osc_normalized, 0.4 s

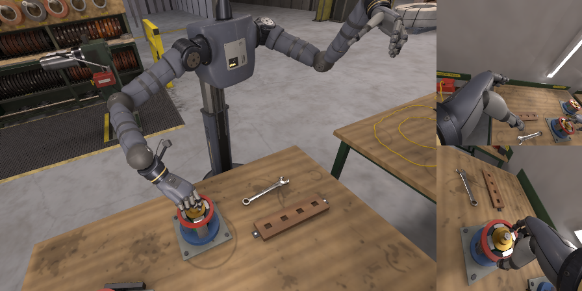R 457 -527 149, 0 0 -100, 86 50 0, 49, tips 15 3 125, 14 91 125, 6 43 74, -10 40 66, -22 39 59. L 616 96 516, -4 -80 -59, -100 7 -2, 96, tips 15 12 123, 21 -106 124, 4 -106 125, -13 -107 122, -28 -104 102. Camera 886 -656 722, -65 42 -63, 61 79 -10

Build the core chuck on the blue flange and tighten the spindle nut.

[0.053, 0.047, -0.004, 0.001, 0.000, 0.521, 0.19, 0.000, 0.041, -0.056, 0.009, -0.061, -0.084, 0.000, 0.000, 0.000, 0.000, 0.000, 0.000, 0.000, 0.000, 0.000, 0.000, 0.000, 0.000, 0.000, 0.000, 0.000, -1.00, 0.000, 0.000, 0.000, 0.000, 0.000, 0.000, 0.000, 0.000, 0.000, 0.000, 0.000, 0.000, 0.000, 0.000, 0.000]
